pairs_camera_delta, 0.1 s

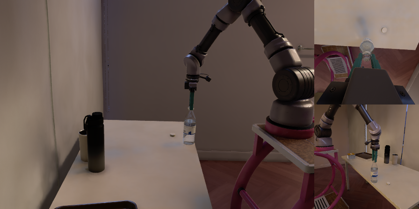R 180 12 1739, -3 96 29, 3 -29 96, 26. Camera 723, 3 -96 -29

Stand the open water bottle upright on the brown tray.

position x=+0 y=-2 z=-1 rotation rx=+0.3 ry=+0.0 rz=+0.0 grip=-6
